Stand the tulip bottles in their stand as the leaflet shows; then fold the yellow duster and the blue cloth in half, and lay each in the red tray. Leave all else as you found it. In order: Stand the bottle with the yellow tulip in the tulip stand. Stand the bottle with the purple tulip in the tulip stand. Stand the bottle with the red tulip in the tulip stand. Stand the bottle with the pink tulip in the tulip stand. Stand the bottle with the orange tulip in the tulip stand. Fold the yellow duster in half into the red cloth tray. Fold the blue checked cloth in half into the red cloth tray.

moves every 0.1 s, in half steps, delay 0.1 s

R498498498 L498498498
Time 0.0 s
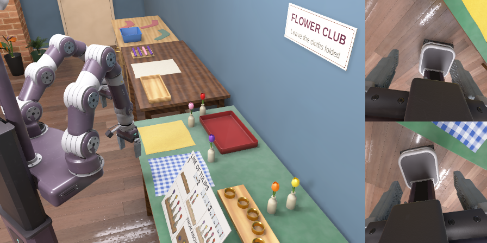C532 R430728542500600499578500438094e420604520 L394718628501600500578499438094e363614587

R500500496502502500500
R507500493508506501500
R514500485512512499500 L500498498
R520498478517516496500
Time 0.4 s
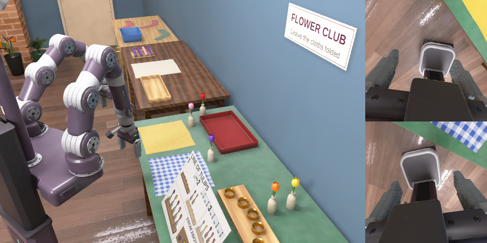C532 R431728540500600504575503434094e422604518 L394719628501600500578499438094e363614587

R525498468517522488500
R530498463514526481500
R530496459512528479500
R530494459512530477500
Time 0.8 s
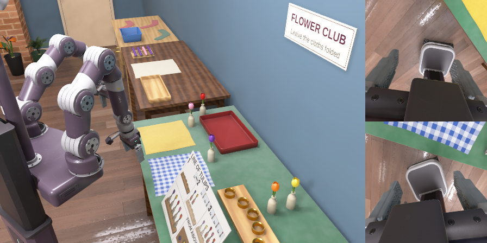C532 R438728533513598514562503422094e422603511 L394718628501600500578499438094e363614587

R528490459512530479500
R526486458512532481500
R522484464512534483500
R519482474510534483500e485496492
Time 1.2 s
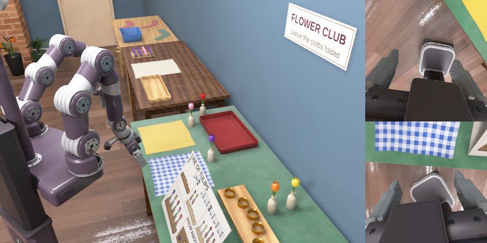C532 R443725525530594518543504410094e420602507 L394718628500600500578499438094e363614587

R514484485506536484500e480498500
R509486495503536486500e478500516
R504488500501536486500e479504526
R502492500501538486500e481508530
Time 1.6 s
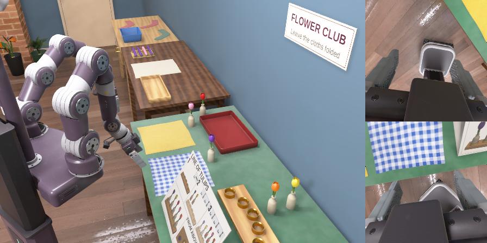C532 R446722524544589511518503402094e416602509 L394718628500600500578499438094e363614587

R500496498501538488500e481508532
R501494494499538490500
R499494488497536490500
R498492484495536487500
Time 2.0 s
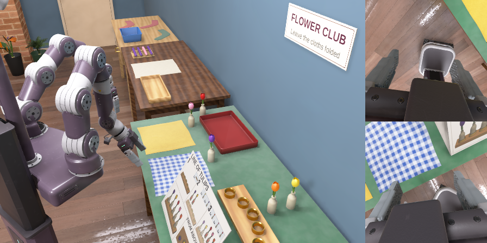C532 R446721523552586498493502400094e413603514 L394718628500600500578499438094e363614587

R498490482495536487500
R496488480495536485500
R498484478493536485500
R498482480493534487500
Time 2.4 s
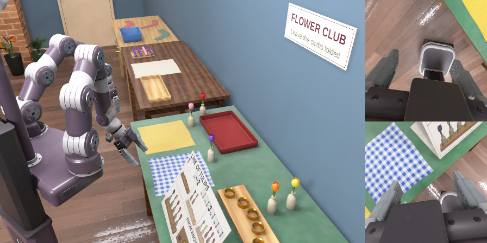C532 R446718519558579478464501407094e410604522 L394718628500600500578499438094e363614587

R500482482493532487500
R501484486493530489500
R501486490495524491500
R499490494497516494500
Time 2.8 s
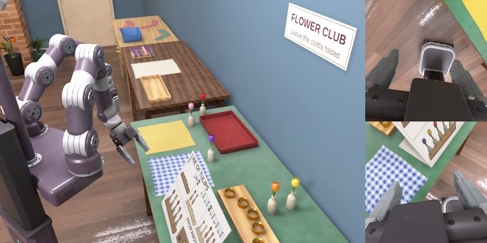C532 R446715516557573462444500417094e410605525 L394719628501600500578499438094e363614587

R499494494496508496500
hold
R500498498
hold
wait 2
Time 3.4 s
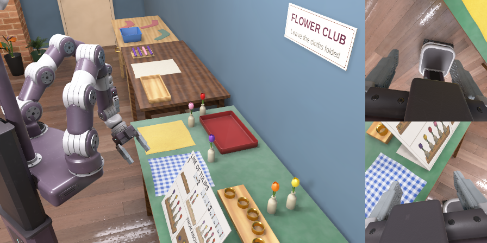C532 R446714516557571459441500419094e410605526 L394718628501600500578499438094e363614587

hold
R500498496
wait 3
B503500501
B510499504
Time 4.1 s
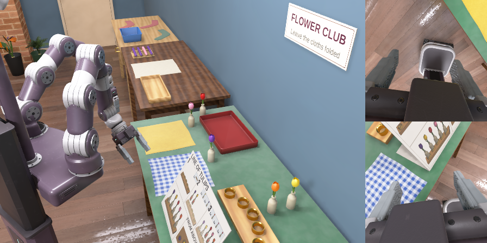C532 R446714516557571459441500419094e410605526 L394718628501600500578499438094e364614588

B519497509
B529495513
B538494516
B546494520
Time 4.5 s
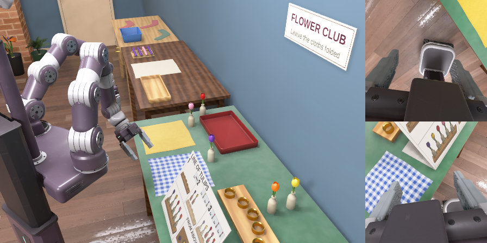C532 R452714524558571461444500417094e418605536 L397718635501600500580499440094e369614596

B553493523
B557493525
B561492527
B564492528
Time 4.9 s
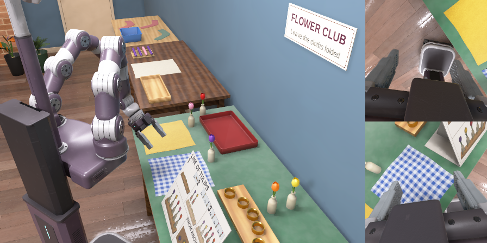C532 R467714548561571465450500413094e432605558 L404718655501600500584499446094e379614614

B564492528
B563492528
B561492527
B557492525
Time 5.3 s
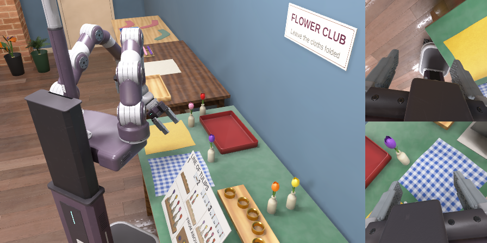C532 R481714574563571469456500410094e443605577 L410719675500600500588499452094e386614630

B551493522
B545494519
B537495516
B528496513
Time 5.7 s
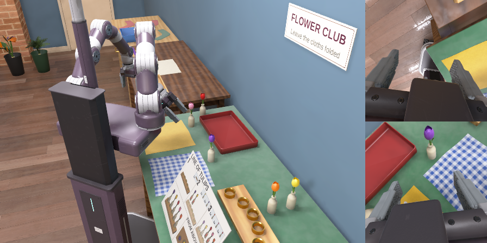C532 R492714600565571474463500407094e455605602 L414719696500600500591499459094e395614650

B518497508
B508499503
hold
hold
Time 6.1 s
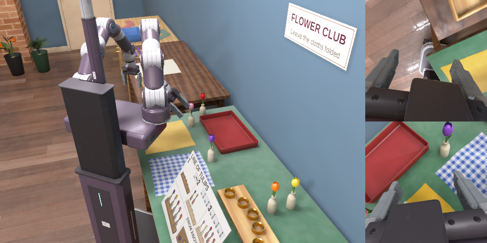C532 R495714607566571475465500406094e457605607 L415719702501600500592499461094e396614654

hold
hold
R513502491500502500472
R526502477500506500500
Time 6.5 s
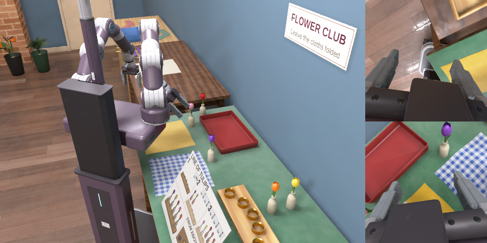C532 R495714607566571475465500406094e458605607 L415719702501600500592499461094e396614654

R542504458500510500500
R556506443500514498500
R567506432500518498500
R574506425500522498500 L500498498
